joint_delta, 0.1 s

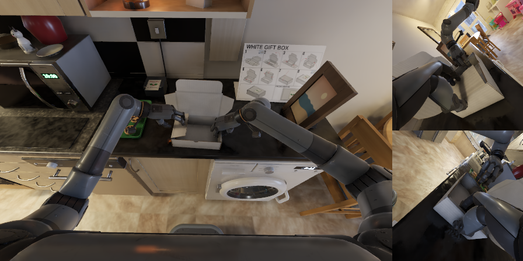R joints 31 52 -42 109 81 -59 -49, 530 -108 32, 16 4 -99, 2 100 4, 3, tips 16 40 121, 25 60 124, 6 60 123, -14 43 57. L joints 16 30 -11 107 80 -73 -60, 548 103 88, 22 -36 -91, -6 92 -38, 51, tips 17 -14 124, 27 -82 125, 6 -80 124, -13 -40 67. Torso joints 756. Base. Head 1 52. Camera 123 2 589, 61 1 -79, 1 -100 0

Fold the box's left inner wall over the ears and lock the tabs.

R499496496489504499494497t504524488i499486495m500488495r500500500 L516499490470514486470498t500497500i500501500m500501500r500500500 B500500500
